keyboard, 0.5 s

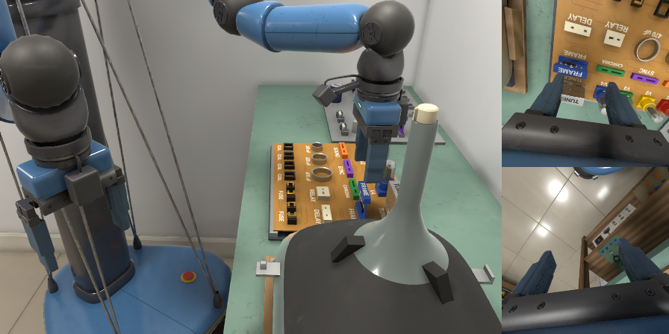R -221 360 438, 0 100 0, 66 0 75, 94. L 192 364 625, 1 100 0, 0 0 100, 62. Base. Camera 1221, -1 51 86, 100 2 0

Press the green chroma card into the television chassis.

L> d35 r14 w112 q15 x38
